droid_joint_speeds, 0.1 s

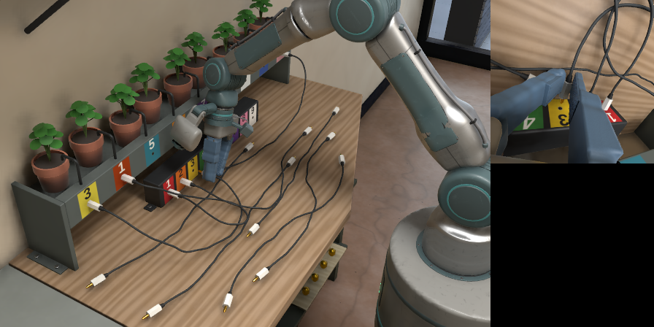R joints 2 36 95 23 52 -15, 610 59 37, 0 31 -95, 4 95 31, 12. Torso joints 60. Base. Camera -8 1009 886, 39 -71 -58, -87 -49 1

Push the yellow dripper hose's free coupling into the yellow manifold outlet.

[0.00, 0.00, 0.00, 0.00, 0.00, 0.00, 1.00, 0.000, 0.000, 0.000, 0.00]
